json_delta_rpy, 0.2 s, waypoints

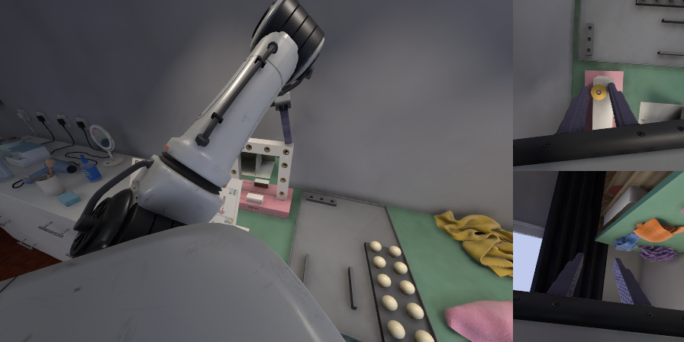R 527 -310 234, 78 -38 -50, 44 90 0, 56. L 469 584 315, 18 -12 -98, -52 -85 1, 37. Base. Head 65 33. Camera 108 81 567, 35 76 -55, 91 -42 0

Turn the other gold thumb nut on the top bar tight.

{"right": {"position": {"x": 0.1, "y": 0.2, "z": 0.0}}, "left": {"position": {"x": 0.4, "y": -0.4, "z": -2.7}, "rotation": {"roll": 4.1, "pitch": 6.4, "yaw": 0.2}}, "head": {"pan": -0.1, "tilt": 0.0}}
